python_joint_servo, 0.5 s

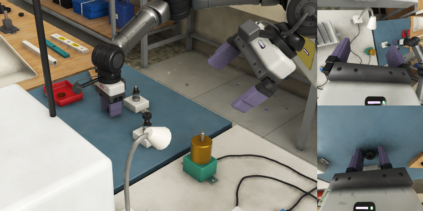R joints 83 12 -105 63 91 -73 -160, 623 -55 816, 0 0 -100, 54 -84 0, 40. L joints 14 75 28 137 82 -95 -115, 377 408 1152, 68 -7 -73, 27 -90 34, 94. Torso joints 283. Base. Camera 540 1034 1490, -5 -85 -52, -100 5 1
right.servo_j([1.445, 0.207, -1.826, 1.107, 1.582, -1.265, -2.793])
right.gripper.move(0.040)
left.servo_j([0.237, 1.304, 0.481, 2.389, 1.434, -1.661, -2.014])
left.gripper.move(0.094)
torso.move(0.283)
base.move(0.000, 0.000, 0.000)

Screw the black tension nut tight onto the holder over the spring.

right.servo_j([1.442, 0.206, -1.826, 1.106, 1.579, -1.262, -2.793])
right.gripper.move(0.034)
